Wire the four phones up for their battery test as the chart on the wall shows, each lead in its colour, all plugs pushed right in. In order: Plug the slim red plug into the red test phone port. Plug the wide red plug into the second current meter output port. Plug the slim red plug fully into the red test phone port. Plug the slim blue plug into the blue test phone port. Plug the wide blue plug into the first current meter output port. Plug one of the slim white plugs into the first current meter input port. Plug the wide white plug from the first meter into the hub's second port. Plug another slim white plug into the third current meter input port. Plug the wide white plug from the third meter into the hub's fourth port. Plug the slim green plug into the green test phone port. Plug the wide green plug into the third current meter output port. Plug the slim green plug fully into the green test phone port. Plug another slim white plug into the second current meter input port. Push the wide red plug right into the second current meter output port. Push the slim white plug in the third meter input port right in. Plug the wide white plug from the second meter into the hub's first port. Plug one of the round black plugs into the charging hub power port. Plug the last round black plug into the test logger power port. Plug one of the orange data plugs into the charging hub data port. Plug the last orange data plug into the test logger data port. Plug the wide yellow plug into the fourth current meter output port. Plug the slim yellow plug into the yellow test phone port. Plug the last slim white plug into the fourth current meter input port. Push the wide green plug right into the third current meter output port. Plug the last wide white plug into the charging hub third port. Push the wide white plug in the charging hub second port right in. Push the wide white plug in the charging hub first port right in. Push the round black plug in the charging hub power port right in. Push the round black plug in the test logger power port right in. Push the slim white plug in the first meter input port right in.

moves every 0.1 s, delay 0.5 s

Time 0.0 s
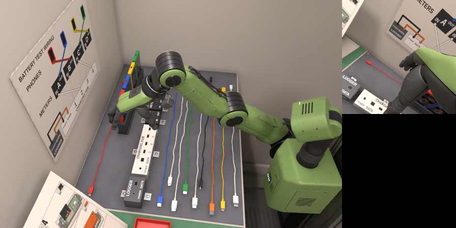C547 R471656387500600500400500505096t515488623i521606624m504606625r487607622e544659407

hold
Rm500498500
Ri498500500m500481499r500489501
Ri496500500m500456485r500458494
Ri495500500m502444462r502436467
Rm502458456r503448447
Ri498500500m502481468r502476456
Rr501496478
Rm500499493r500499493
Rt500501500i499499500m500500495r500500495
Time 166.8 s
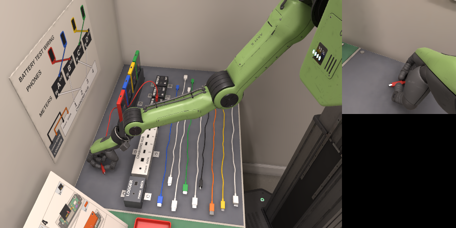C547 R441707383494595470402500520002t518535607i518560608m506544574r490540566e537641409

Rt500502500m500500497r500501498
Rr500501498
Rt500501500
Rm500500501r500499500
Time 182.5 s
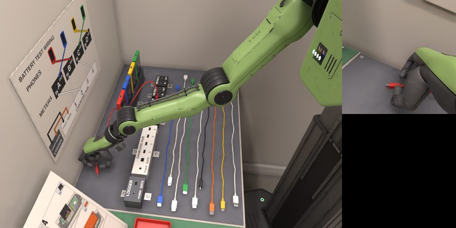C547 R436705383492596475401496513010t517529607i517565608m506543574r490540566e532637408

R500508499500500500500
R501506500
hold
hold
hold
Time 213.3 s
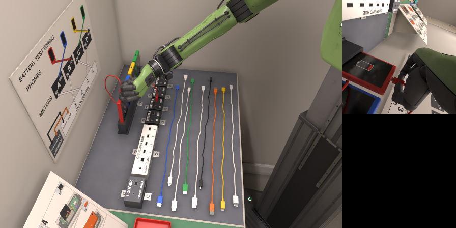C547 R453665433405530503498504400002t518534606i519557608m507546562r490544555e555605468

R498506504
R500506504501501500500
R502506504
R503506504501500498500
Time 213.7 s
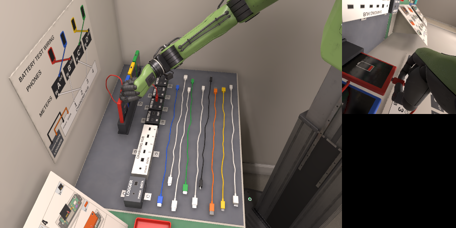C547 R453665433405530503498503400002t518535606i519557608m507546562r490544555e555605469

R502506504500501499500
R501507505
hold
hold
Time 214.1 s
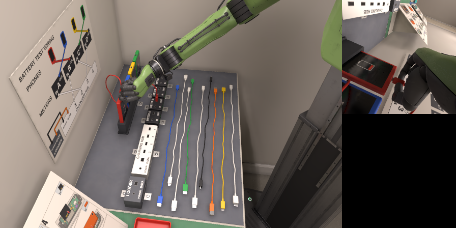C547 R453666433404529503498503400002t518535606i519557608m507546562r490544555e555605468

R500507505501501500500
hold
R500508505
R501508504
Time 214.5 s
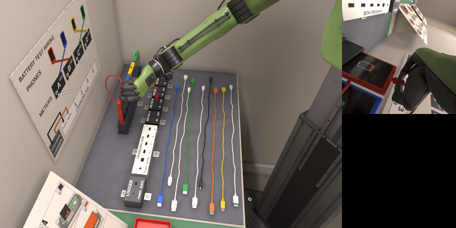C547 R453666433404529503498503400001t518535606i518557608m507546562r490544555e555605468

R500508504501501500500
R499507504501501501500
R500508504
R501508504500501499500
hold
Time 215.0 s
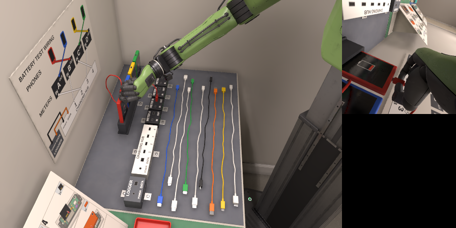C547 R453666433404529503498503400001t518535606i518557608m507546562r490544555e555606467

R500506503
R501506503501501500500
hold
hold
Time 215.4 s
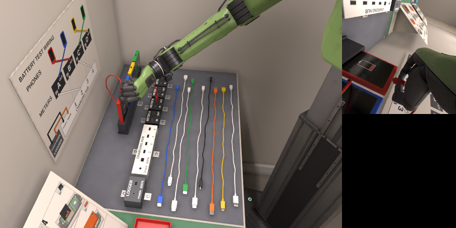C547 R453666433404527503498504400001t517535606i518557608m507546562r490544555e555607467

hold
R499504502t502510495i502490494
R499502501500500500500t501500500i500499500
Rt500498500i500501500
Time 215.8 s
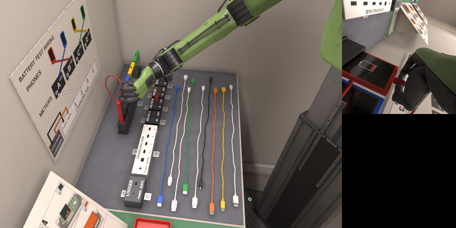C547 R452667433404528504497504400001t517535606i519557608m507546562r490544555e555607466

Rt500497500i500503500
Rt500496500i500503500
R501499500t500496500i499505499m500499503r500499503
R504498499500499499500t500498500i499505499m500498507r500497506
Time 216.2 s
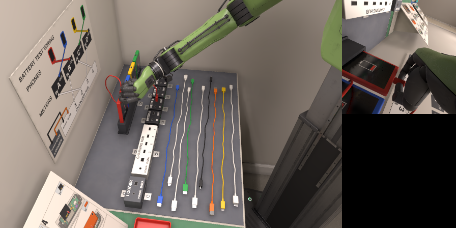C547 R452667433404528504497504400001t517535606i519557608m507546562r490544555e555607466

R508497499500497499500i499503500m500498507r500497506
R512494500500495498500m500499507r500498506
R513490501500493497500m499500505r500499505
R511486500500492497500i500499500m499500504r500500504
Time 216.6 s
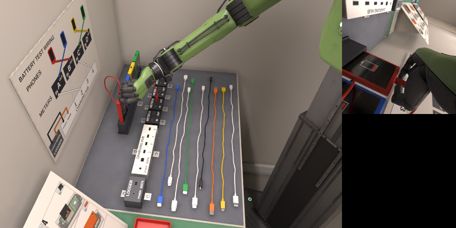C547 R452667434404528504497504400006t517532606i518561608m507546562r490544555e555607466

R508486500500493497500
R504491500500495498500
hold
hold
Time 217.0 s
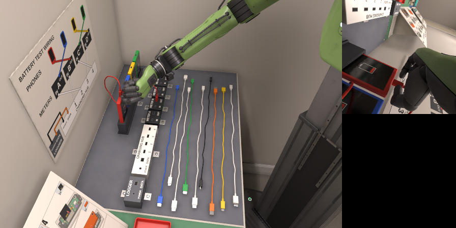C547 R455666433404529500501504400009t517530606i517565608m507543570r490540562e556604469

hold
R506496502503497498500t500496501i500504500
R511494502505495494500
R511497499502501487500
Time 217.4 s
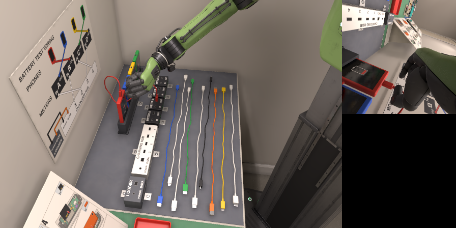C547 R459661433406533491511504401009t517530606i518564608m506543573r490540566e555597475

R510503495498509481500m500500501
R507506494495516479500
R505507494494520481500
R504507496493521483500
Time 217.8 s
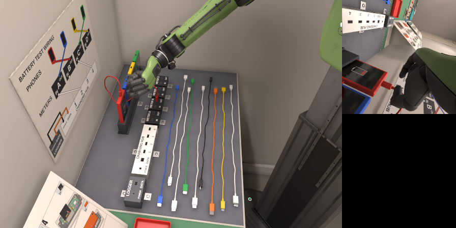C547 R460660433407536489515506401012t517528606i518566608m506543574r490540566e555595476

R505507497493522485500
R505507498492523486500
R505506499491524487500
R505504499491524488500
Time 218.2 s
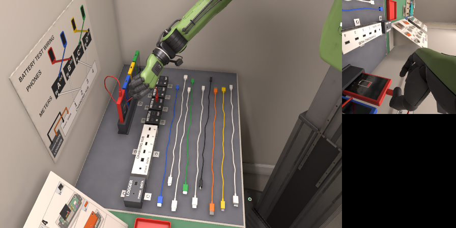C547 R464663432419559500500500400015t517526607i517568608m506543574r490540566e553587481

R506503499491524489500
R506503500491524490500
R507503501492524491500
R508502502492525492500
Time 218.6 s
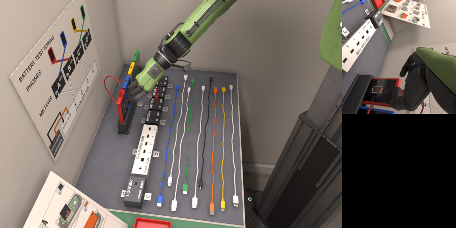C547 R467666432437576517466492406015t517526607i517568608m506543574r490540566e554588480

R509502503491525492500
R509501504491526493500
R510501506492526494500
R511500507492526495500
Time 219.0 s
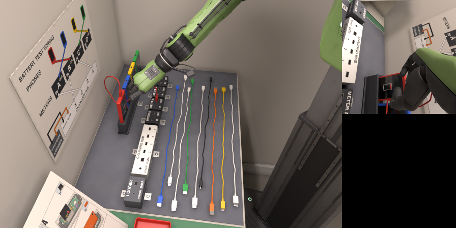C547 R470668432458587525434489426015t517526607i517568608m506543574r490540566e555591479

R511500509493526496500
R512500512494527496500
R513500515495527497500
R514499521496527499500
